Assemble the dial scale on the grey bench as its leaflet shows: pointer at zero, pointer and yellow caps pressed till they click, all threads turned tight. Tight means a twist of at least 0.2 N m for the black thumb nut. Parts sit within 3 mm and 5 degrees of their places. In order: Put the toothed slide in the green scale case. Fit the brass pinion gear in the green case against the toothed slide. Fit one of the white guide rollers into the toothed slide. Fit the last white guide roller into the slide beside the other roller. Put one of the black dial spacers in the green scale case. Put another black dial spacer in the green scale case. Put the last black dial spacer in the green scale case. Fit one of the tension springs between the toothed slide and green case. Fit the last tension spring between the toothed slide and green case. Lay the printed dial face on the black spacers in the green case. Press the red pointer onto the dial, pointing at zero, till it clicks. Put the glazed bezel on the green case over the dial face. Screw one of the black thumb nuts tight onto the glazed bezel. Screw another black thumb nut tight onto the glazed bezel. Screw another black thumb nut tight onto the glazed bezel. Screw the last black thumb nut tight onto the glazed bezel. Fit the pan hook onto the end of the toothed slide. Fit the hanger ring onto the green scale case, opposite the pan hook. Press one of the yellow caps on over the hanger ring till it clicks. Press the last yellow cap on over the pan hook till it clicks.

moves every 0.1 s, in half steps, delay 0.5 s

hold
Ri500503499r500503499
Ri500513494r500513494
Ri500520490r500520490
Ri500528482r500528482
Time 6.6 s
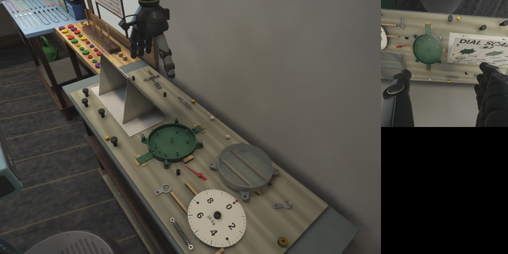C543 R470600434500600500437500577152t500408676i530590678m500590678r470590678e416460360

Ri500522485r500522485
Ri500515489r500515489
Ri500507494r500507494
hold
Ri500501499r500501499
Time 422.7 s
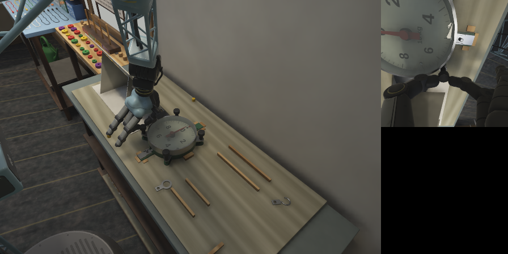C543 R454660417483598508426493433017t500477658i530615665m500518661r470615665e468497345

Ri500492504r500495502
Rr500498501
Rr500497501
Ri500497501r500496502
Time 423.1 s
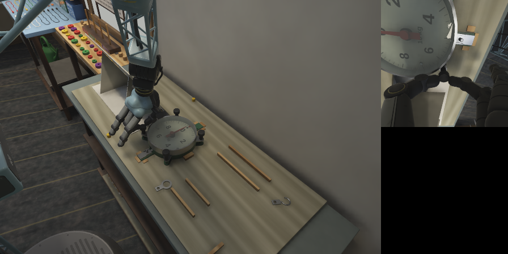C543 R454660417483598508426493433017t500478658i530605671m500518661r470606671e468497345

hold
hold
R500504500500522500500
R498504499500542500500
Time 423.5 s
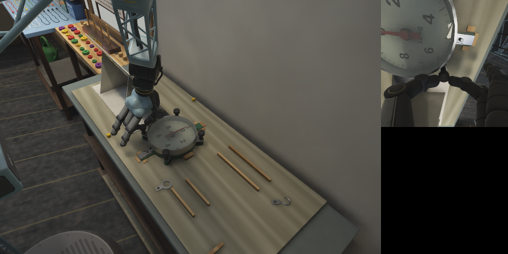C543 R454660417483598508426493433017t500478658i530596676m500518661r470601674e468497345

R498502499500552500500
R498502499499556502500
R498502499499558502500
R498504499499558502500
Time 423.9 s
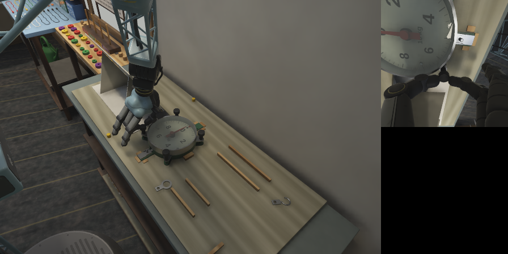C543 R454660417483598509422493437017t500478658i530594676m500518661r470597676e467496346

R498504499500558500500
R498502499500554500500
R498502499500534500500
hold
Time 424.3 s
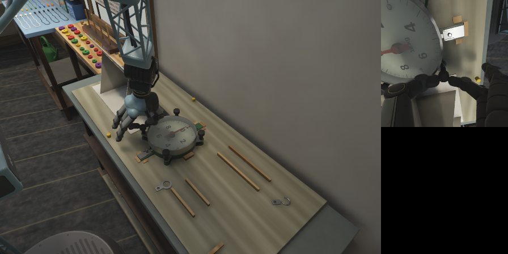C543 R454660418488598515405492471017t500477658i530594676m500518661r470597676e461490352

R498502499497504501500
hold
hold
R498504499500522500500
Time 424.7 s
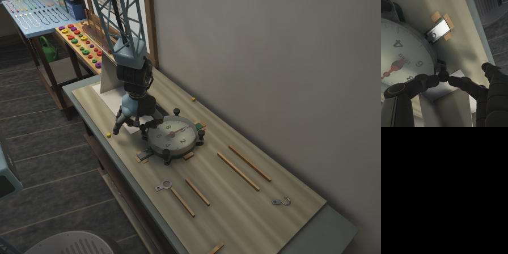C543 R454660418494598519400493504017t500477658i530594676m500518661r470597676e453485360

R498504499500542500500
R497502501500552500500
R497502501499550502500
R496502498499534502500
